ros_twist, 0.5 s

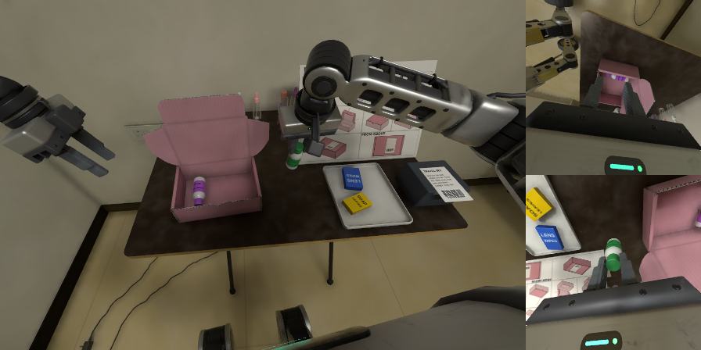R 452 -174 180, 27 -2 -96, 4 100 -1, 23. L 460 242 211, -1 -34 -94, 100 -4 0, 36. Base. Head -12 50. Camera 115 -16 509, 63 -13 -77, -21 -98 0

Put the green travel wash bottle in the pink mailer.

right_twist: {linear: {x: 0.052, y: 0.268, z: -0.004}, angular: {x: -0.02, y: -0.32, z: 0.00}}
right_gripper: {position: 0.020}
left_twist: {linear: {x: 0.000, y: 0.000, z: 0.000}, angular: {x: 0.00, y: 0.00, z: 0.00}}
left_gripper: {position: 0.036}
cmd_vel: {linear: {x: 0.000, y: 0.000}, angular: {z: 0.000}}
head: {pan: 0.00, tilt: 0.00}
